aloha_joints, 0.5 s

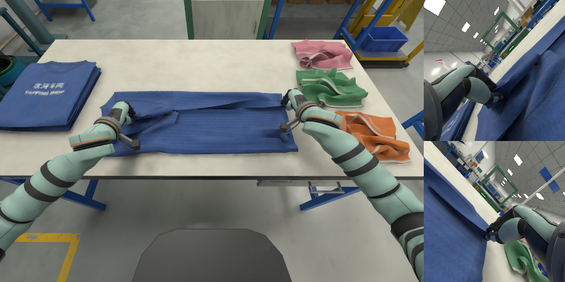R joints 26 44 -21 108 19 -55 61, 597 -258 832, 49 3 -87, 87 4 50, 0, tips 12 31 105, 18 43 106, 3 41 105. L joints 18 49 -22 125 17 -68 74, 528 256 850, 50 0 -87, -87 0 -50, 0, tips 11 -29 105, 14 -42 105, 2 -41 106. Torso joints 198. Base. Head 0 49. Camera 162 0 1302, 51 0 -86, 0 -100 0
[0.315, 0.864, -0.381, 2.181, 0.301, -1.190, 1.295, 0.00, 0.011, -0.029, 0.105, 0.014, -0.042, 0.105, 0.002, -0.041, 0.106, 0.457, 0.767, -0.374, 1.884, 0.338, -0.968, 1.068, 0.00, 0.012, 0.031, 0.105, 0.018, 0.043, 0.106, 0.003, 0.041, 0.105, 0.198, 0.000, 0.000, 0.000, 0.000, 0.851]

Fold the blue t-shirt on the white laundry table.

[0.226, 0.863, -0.369, 2.263, 0.277, -1.218, 1.308, 0.00, 0.014, -0.046, 0.099, 0.016, -0.031, 0.101, 0.004, -0.036, 0.103, 0.408, 0.768, -0.363, 1.929, 0.315, -0.971, 1.077, 0.00, 0.017, 0.064, 0.089, 0.015, 0.021, 0.094, 0.004, 0.031, 0.099, 0.198, 0.000, 0.000, 0.000, -0.001, 0.851]
